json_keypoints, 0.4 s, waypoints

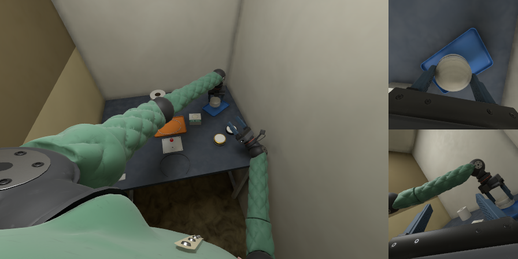R 785 116 191, 36 84 41, 91 -21 -36, 96. L 1031 309 79, 10 4 -99, 38 -93 0, 74. Camera 136 37 870, 57 28 -77, 44 -90 0
{"right": {"points": [742.1, 15.6, 141.7, 732.2, 128.3, 212.1, 837.7, 103.7, 170.8]}, "left": {"points": [1018.8, 304.7, 198.3, 1048.7, 265.7, 79.2, 1013.4, 352.6, 78.8]}}

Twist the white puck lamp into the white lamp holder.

{"right": {"points": [741.9, 15.7, 141.9, 732.0, 128.4, 212.3, 837.5, 103.8, 170.9]}, "left": {"points": [1019.1, 305.5, 173.6, 1046.4, 272.9, 54.5, 1016.3, 347.0, 54.1]}}
